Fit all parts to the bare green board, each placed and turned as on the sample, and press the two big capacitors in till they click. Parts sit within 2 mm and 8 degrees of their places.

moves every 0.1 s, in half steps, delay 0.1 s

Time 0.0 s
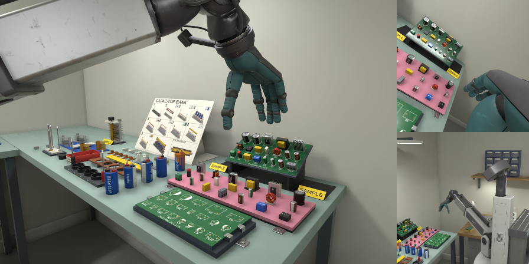C510 R525513371500600499575501566093t515490622i521603619m504605623r487605619l472601598e484471345

hold
R502496499
R502482499e500482500
R501466502e500466500
R501456502e500456500
R501448502e501450502
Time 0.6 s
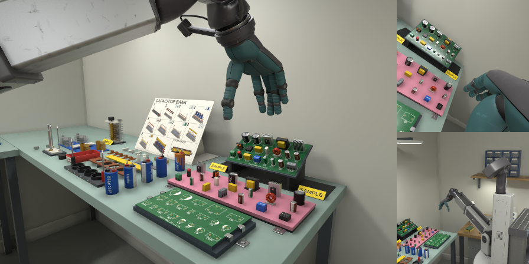C510 R525504371500600499575501566093t515490622i521603619m504605623r487605619l472601598e484464345

R502448499e500448500
R502456499e501456497
R501460502e500458500
R501460502e500458500
R503464501e500462500
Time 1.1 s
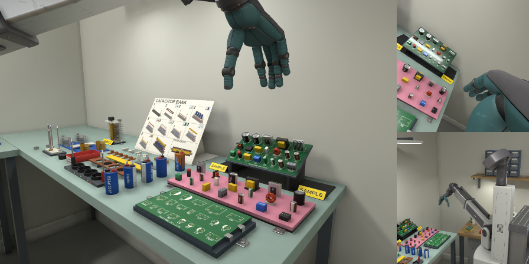C510 R525492371500600499575501566093t515490622i521603619m504605623r487605619l472601598e484451345

R503476501e500472500
R500490500
R500498500
hold
hold
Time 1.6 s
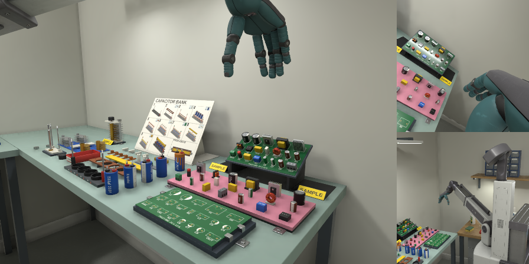C510 R525489371500600499575501566093t515490622i521603619m504605623r487605619l472601598e484447345

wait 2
Rr500498501
Ri501500500m501500500r500479503l501492504
Ri502500500m502500500r500454495l502470507
Ri502500500r503437471l507443493
Rr504452462l509444472
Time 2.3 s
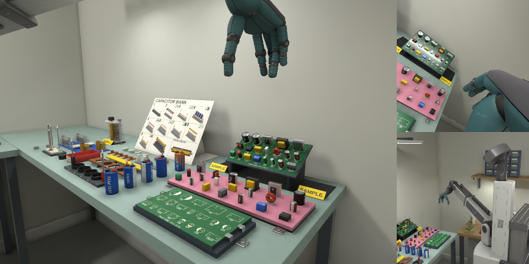C510 R525489371500600499575501566093t515490622i523603619m506605623r488557614l474568605e484447345

Rr503475465
Rl504487477
Rl502497494
R499500504500494500500t500502500i500498501m500498500r500499497l502499495
R492498518494474496500t500506500i500495502m500494500
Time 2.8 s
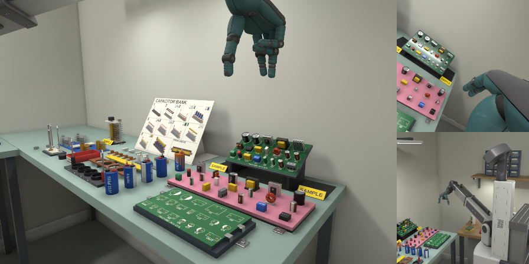C510 R525489371500600499574500567093t515491622i523603619m506605623r491532580l481533574e484447345

R485496529491454493500t500509500i500493502m500491500
R480494533491446493500t500510500i500491502m500490500l501500499
R481494530493450492500t500510500i500490502m500490500
R490498519496470495500t500511500m500489500
R498500505499490498500t500511500i500492501m501489500
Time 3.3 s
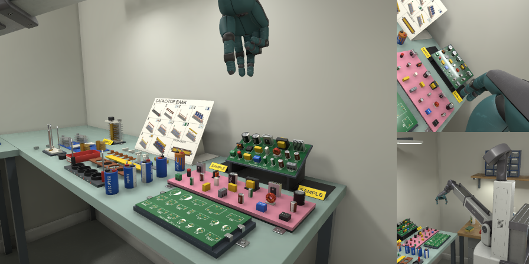C510 R520488378508599494541502591069t515505622i523590622m506589623r491532579l481532571e486446349

Rt500509500i500491501m501489500
Rt500506500i500490500m500489500
R503500501t500505500i500489500m500493500
Rt500505500i500491500m500495500
Rt500506500i500497500m500496500
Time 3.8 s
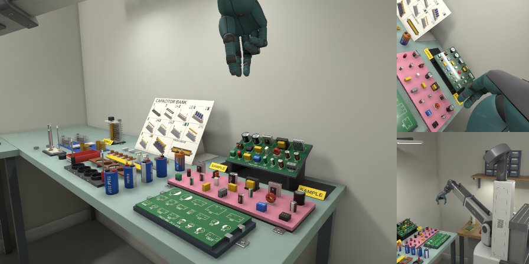C510 R520488378509599494541502591043t515517622i523575623m506575623r491532579l481532571e486446348

Rt500501500i500498500m500498500
Rt501513497i499490499m500490498r500499497l501500498
Rt500497500i500498500m500499500r500500499l501500500
R500512513501502502500t499499500i501498500m500498500
R499532532501504502500t499499501i501498500m500498501
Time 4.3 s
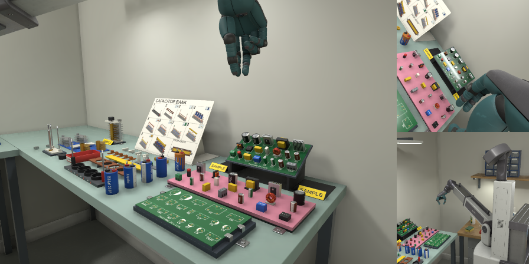C510 R520489379508600494541502591034t515521622i523570623m506570623r491531578l481532570e486447349

R496556554501508502500t500505500
R495574574501510504500t500505500
R494584585503512503500t500506500
R493588587503514503500t500506499i500498500m500497499l501500500
R493588587503512503500t501516495i499492499m499491497r500499496l501500497
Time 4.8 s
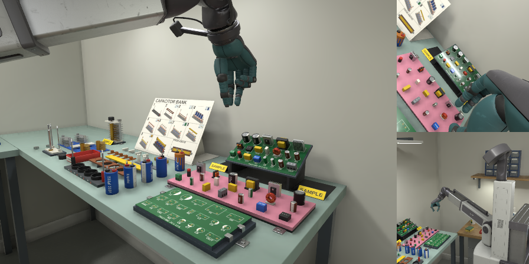C510 R518512401504600495551502586020t515530621i524565623m506564623r491532578l482532570e483464366

R493586587503512503500t500501500i500501500m500501500r500499500l501500500
R493586586505512502500i500503500r500500501
R493588587505512502500
R493588587503514503500
R493586587503514503500
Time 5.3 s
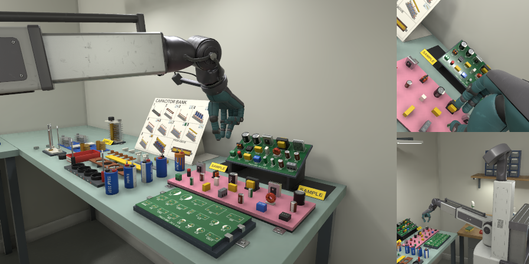C510 R516534423501600497560502580021t515530622i524566623m506566623r491531578l482532570e481484387

R493588581504512501500
R495590574504510501500
R496584554503508501500
R498574530
R500552511502502499500
